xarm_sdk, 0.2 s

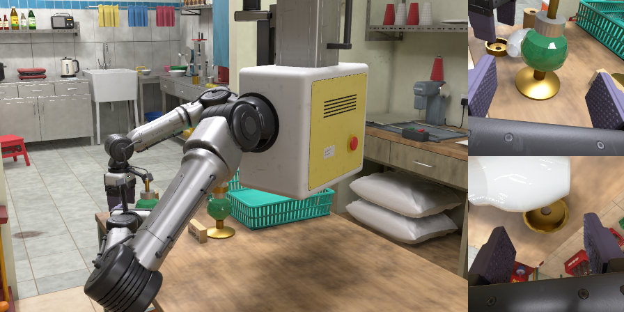R 562 108 880, 0 0 -100, -37 93 0, 72. L 374 202 923, 58 -81 -7, -81 -59 0, 94. Base. Camera -612 1037 1400, 60 -76 -25, -78 -62 0
right.set_servo_cartesian([562.1, 108.5, 880.4, 179.8, 0.1, -158.1])
right.set_gripper_position(653)
left.set_servo_cartesian([373.9, 202.1, 923.3, -177.2, -85.8, -56.9])
left.set_gripper_position(850)
base.move(0.0, 0.0, 0.0)

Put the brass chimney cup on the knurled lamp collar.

right.set_servo_cartesian([561.2, 108.0, 856.4, 179.8, 0.1, -154.1])
left.set_servo_cartesian([373.6, 202.3, 923.2, -177.3, -85.8, -56.8])
base.move(-0.2, 0.0, 0.0)
